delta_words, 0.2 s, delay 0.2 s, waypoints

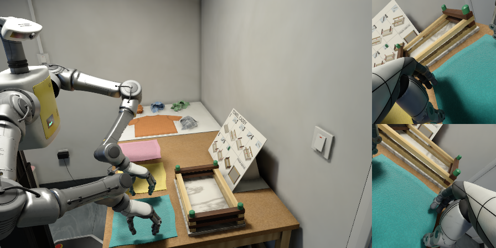R -174 724 724, 0 100 0, 98 0 20, 54, tips 13 16 134, 25 86 135, 6 86 136, -11 87 131. L -211 712 921, 0 100 0, -98 0 -20, 55, tips 13 -15 134, 25 -86 136, 6 -86 136, -11 -87 132. Base. Camera 771, -1 39 92, 100 2 0

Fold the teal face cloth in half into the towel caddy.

R down 10 tipaway 0 open 1t500500500i500500500m500500500r500500500 L left 2 down 23 near 1 tipaway 0 open 1t500500500i500500500r500500500 B500500500
